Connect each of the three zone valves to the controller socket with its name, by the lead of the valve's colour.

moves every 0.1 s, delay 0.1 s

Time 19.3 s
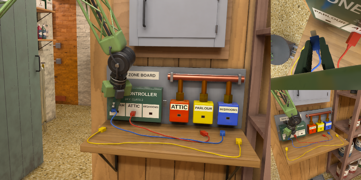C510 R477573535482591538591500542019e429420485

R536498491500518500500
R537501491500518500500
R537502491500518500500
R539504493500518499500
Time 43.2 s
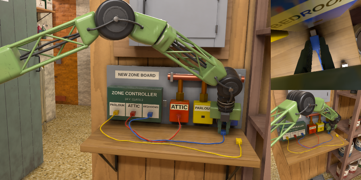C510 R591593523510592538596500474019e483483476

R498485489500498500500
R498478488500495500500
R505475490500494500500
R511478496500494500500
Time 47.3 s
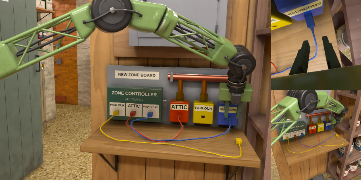C510 R594573509508593537598500479032e482478469

R498509454498505501500
R504522468498504501500
R507529485498503501500
R508527497
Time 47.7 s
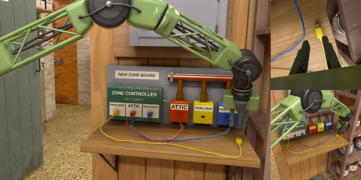C510 R595579493509594534596500472032e482475459

R505516501499501500500
R502506502
hold
hold
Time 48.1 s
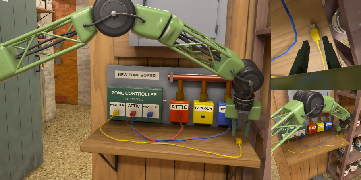C510 R597585493509594532596500471032e485481460

hold
R500504502500499500500
R501508504500498500500
R502514506500496500500
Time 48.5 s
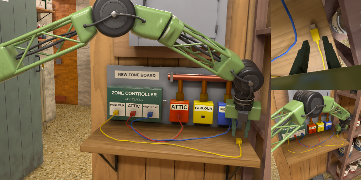C510 R597586494509594533596500472032e485481460

R502518507500495500500
R502516507
R501511505
hold
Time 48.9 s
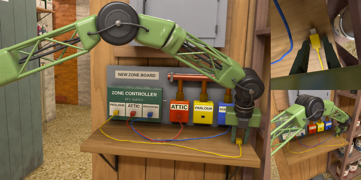C510 R597593496507594533597501477032e487487462

R500501501
R500500500500500500468
R500500500
hold
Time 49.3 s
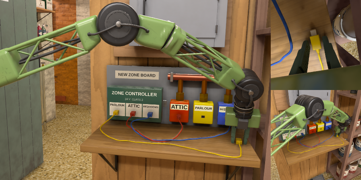C510 R597593497508594533597500477029e487488462

hold
hold
hold
hold
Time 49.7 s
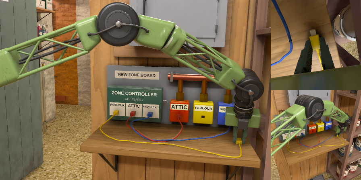C510 R597593497508594533597500477019e487488462

hold
R500495500
R500488500
R500477500500499499500
R498468502
R489461508500499500500
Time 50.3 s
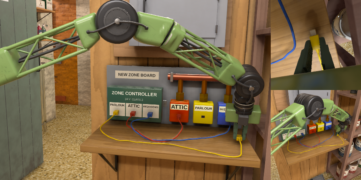C510 R598588497508594533597500477019e486485462

R479462516500498501500
R468473525500498501500
R462488530500498500500
R460500533500497500500
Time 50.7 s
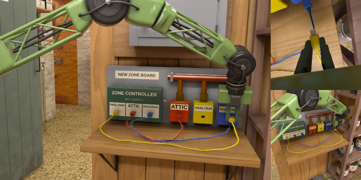C510 R589573503507594533598500479019e478470465

R462506533
R471514530500499501500
R481517525500499501500
R490516517
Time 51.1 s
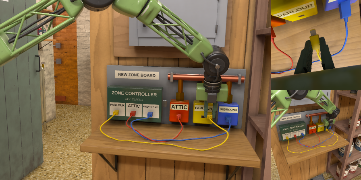C510 R573575517506594534598500482019e470460474

R495511511500499500500
hold
R500502501
hold
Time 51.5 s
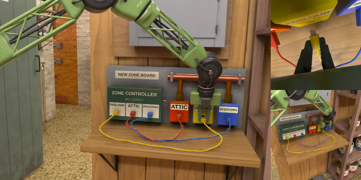C510 R570580522506594533599500483019e470461477

hold
R502500504
R503499509
R502500511
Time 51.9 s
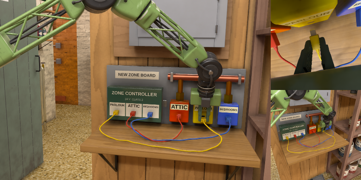C510 R570580523506594534599500483019e470461477

R501499509
R502499509
R502500511
R503501515
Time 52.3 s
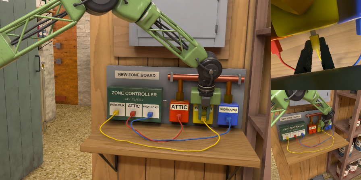C510 R571580527505594533599500483019e471463480

R504501517
R504501514
R504501513501501499500
hold
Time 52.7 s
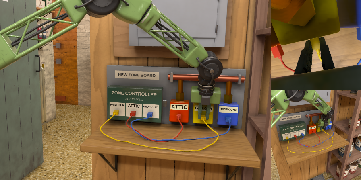C510 R571580529504595532599501483019e471464482

hold
R503501505
R501501499
R500501499
